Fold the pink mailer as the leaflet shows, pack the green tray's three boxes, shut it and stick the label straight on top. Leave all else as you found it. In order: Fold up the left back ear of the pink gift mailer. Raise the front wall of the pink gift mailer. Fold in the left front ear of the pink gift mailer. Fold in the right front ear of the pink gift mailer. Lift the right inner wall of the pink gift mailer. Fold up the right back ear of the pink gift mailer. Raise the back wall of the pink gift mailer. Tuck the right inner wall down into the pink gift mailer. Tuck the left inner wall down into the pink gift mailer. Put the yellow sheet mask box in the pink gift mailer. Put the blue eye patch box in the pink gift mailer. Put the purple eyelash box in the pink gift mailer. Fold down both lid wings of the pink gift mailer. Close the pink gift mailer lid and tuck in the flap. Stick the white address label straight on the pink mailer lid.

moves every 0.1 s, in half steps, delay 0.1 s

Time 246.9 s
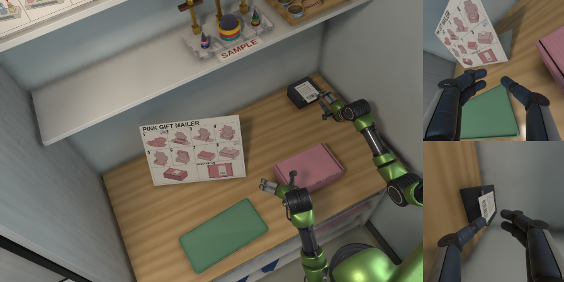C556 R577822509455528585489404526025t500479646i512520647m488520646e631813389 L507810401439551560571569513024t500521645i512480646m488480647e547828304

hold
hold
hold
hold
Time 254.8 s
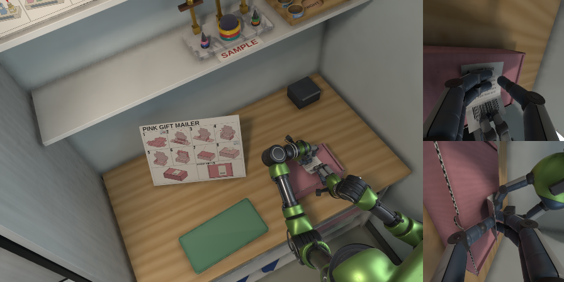C556 R560826421463540584484409537000t500494644i512507646m488507646e644828344 L555829438546586523579448534008t500515645i512489645m488491645e537815340

R500498500500500500500t500499500i500501500m500501500 L511508475i500493502m500490504
Rt500498500i500502500m500502500 Li500492502m500489504
R500498500t500497500i500503500m500503500 Lm500489504
R502498499t500497499i500504499m500504499 Li500492503m500489504
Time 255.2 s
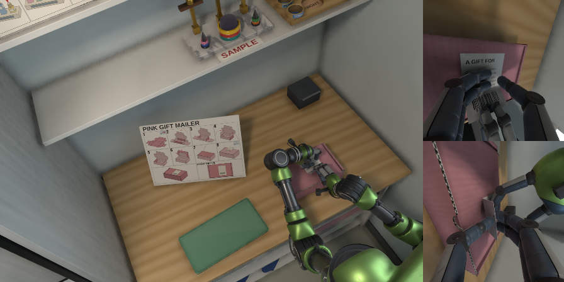C556 R560826422464541584484409538000t500491645i512508646m488508646e643828344 L556829434546586523579448534009t500515645i512488646m488489646e539817337

R502498499t500492500i500507500m500507500 Li500491503m500488503
Rt500491500 Lm500488503
Rt500490501i500505501m500505501 Li500491503m500488503
Rt500491501 Lm500488503
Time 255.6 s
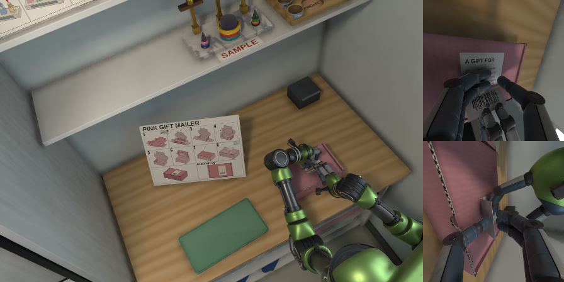C556 R560825422463541584484409538010t500487644i512514646m488514646e643828344 L557829434546586523579448534010t500515645i512488646m488488646e539817337

Rt500491501 Li500491503m500488503
Rt500491501 Li500490503m500487503
Rt500491502
Rt500488502i500504500m500503500 L501510494
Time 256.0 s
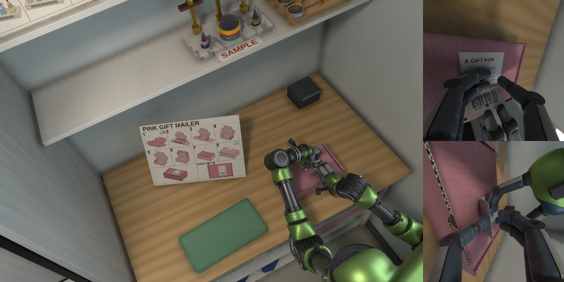C556 R560825422463541584484409538016t500483644i512516647m488517646e642828344 L557828434546586523579448534011t500515645i512487646m488487646e539817337

R502508496t500488502 L501514494i500490504
R504508492t500487502m500503500 L501516494m500487504
R504508489 Li500489504
R507510486t500488502
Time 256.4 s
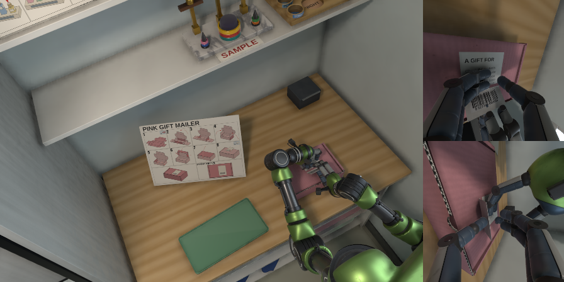C556 R560825421463541584484409538022t500480645i512520647m488519646e642828344 L557828434546585523579448534011t500515645i512487646m488487646e539817336

R509510482 L502516496m500486504
R509510480 Li500488504
R511510475 Li500487504m500485504
R512510474
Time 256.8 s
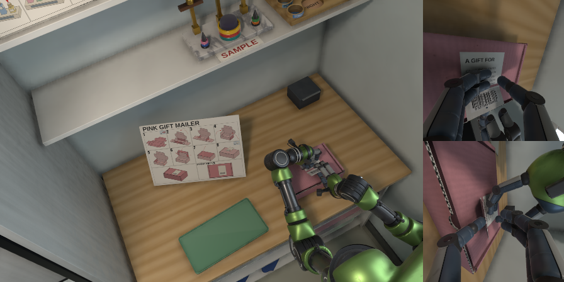C556 R560825420463541584484409538026t500477646i512520647m488520647e643828344 L557829434546585523579448534010t500515645i512488646m488488646e539817336

R514510470t500492500 L500516497i500486504
R514510467t500493500 Lm500484505
R516508466 Li500485504
R516508466t500494499
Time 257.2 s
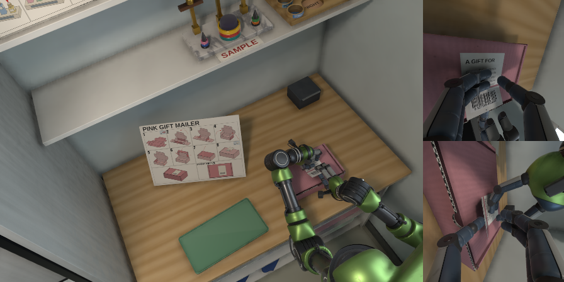C556 R561824418463540584484409537026t500477647i512520647m488520647e645829343 L557829434547586522579448534010t500515645i512488646m488488646e539817336

R516506466 Li500484505m500483505
R514504467t500495499
R513504471 Li500483505m500482505
Lm500482505
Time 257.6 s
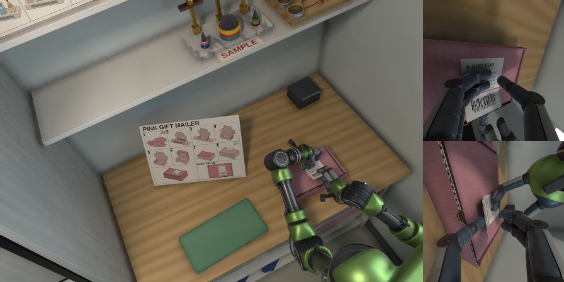C556 R563825414463541584484409537026t500477645i512520647m488520647e648829341 L557829434547586522579448534010t500515645i512488646m488488646e539817336

Rt500498500 Li500483504
Rt500499500 Li500483504
Rt500499501 Lm500482504
R500500500t500500501 Li500482504
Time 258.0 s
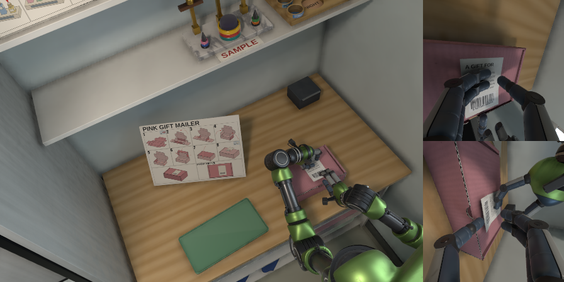C556 R564825412463541584484409537027t500475645i512520647m488520647e650829340 L557828434547586523579448534011t500515645i512487646m488487646e539817337

Rt500500501
R503498497t500494500i500506500m500506500 L500518497m500482505
R515490487509504498500t500491500i500508500m500508500 L504518489i500482504m500482505
R531482472516508494500t500491500 L506516479
R549470456526512491500t500493500 L513516466i500482504
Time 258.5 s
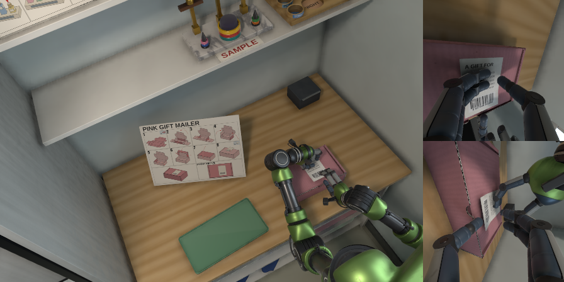C556 R565824411465539585484408535037t500471645i512526647m488525647e650829340 L557828434547585523579448534012t500515645i512487646m488486646e539817336

R563458445535516492500t500498500 L518516453497502500500i500482504m500482504
R575450446540518492500t500503500 L524516444m500482504
R581446453542520494500t500504500 L524514444
R587446470543524495500 L525514445i500485504
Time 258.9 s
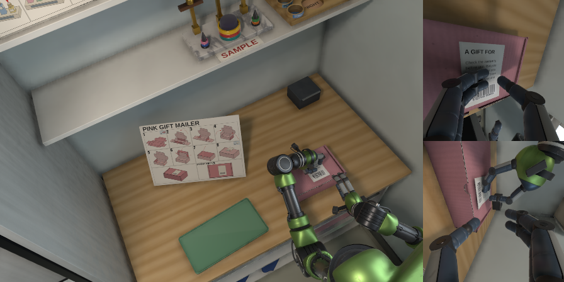C556 R576817402474523594481403518042t500468645i512528647m488528647e660828338 L559828427546586523579448533014t500515645i512483647m488484647e540820332

R590446483546526496500 L523510450i500486504m500485504
R590446493547528497500 L518494462i500488503m500487503
R588446497546528496500 L511478475i500489503
R571456498537524498500 L504472489i500492502m500491502
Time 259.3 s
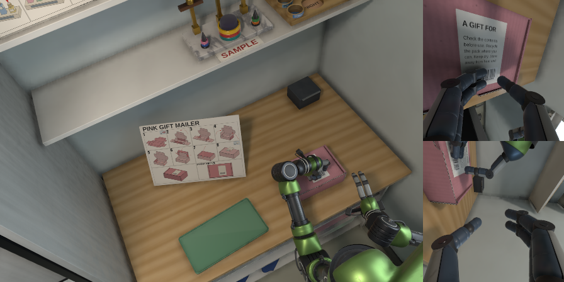C556 R592807400489498599480402496040t500470645i512528647m488528647e672826338 L563827420546586522579449533020t500515645i512479649m488479649e542823325

R551468499527518498500 L498470494t500505500i500492500m500491500
R527482498 L484464490503500500500t500513500i500496497m500496497
L466456481504500502500t500513500i500499497m500500497
L443442469508498504500i500501497m500502497
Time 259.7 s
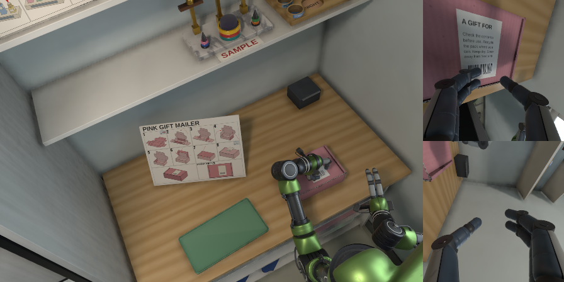C556 R601802400498483599478404483040t500470645i512528647m488528647e678825339 L562822419546586522579448533036t500523646i512470648m488469649e542822326

L427434462509498505500
L418430454510496509500m500501499
L414432449510496512500
L413434445510494515500
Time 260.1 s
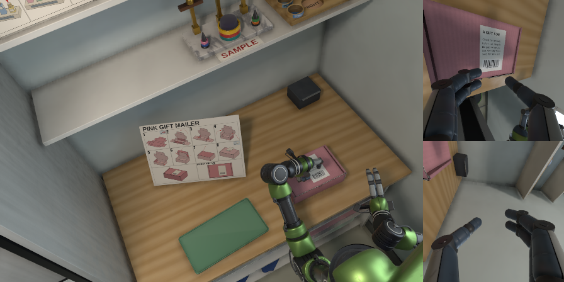C556 R601801400499483599478404483040t500470645i512528647m488528647e678825339 L549811413543586528580450532040t500529646i512472646m488472646e538822326

L416440445510494515500
L433452457507494512500
L454468470505496509500
L475482482
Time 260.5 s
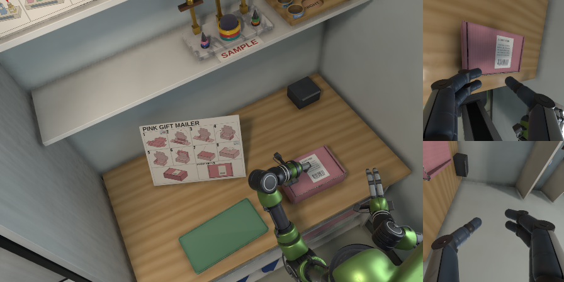C556 R601801400498483599478404483040t500470645i512528647m488528647e678825339 L535801405535587535583454532040t500529646i512472646m488472646e532821326

L487490490
hold
hold
hold
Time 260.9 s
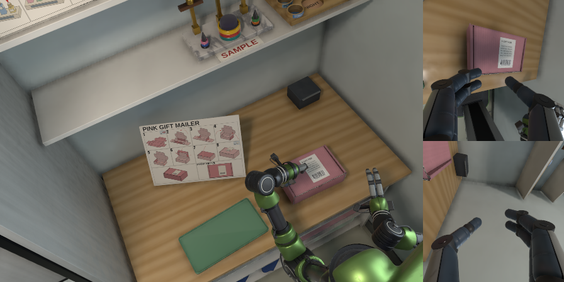C556 R601801400499483599478404483040t500470645i512528647m488528647e678825339 L533800403533587535583455532040t500529646i512472646m488472646e531820326

hold
hold
hold
hold
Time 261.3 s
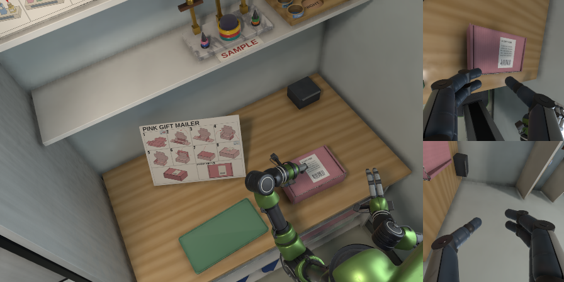C556 R601801400499483599478404483040t500470645i512528647m488528647e678825339 L533800403533587535583455532040t500529646i512472646m488472646e531820326

hold
hold
hold
hold
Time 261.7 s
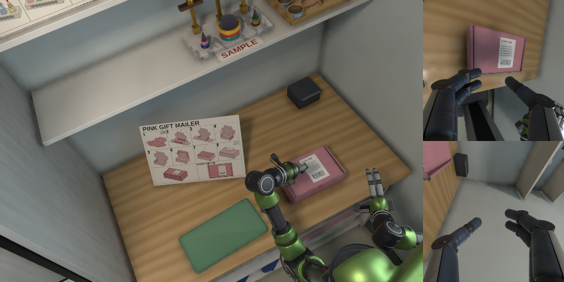C556 R601801400499483599478404483040t500470645i512528647m488528647e678825339 L533800403533587535583455532040t500529646i512472646m488472646e531820326

done
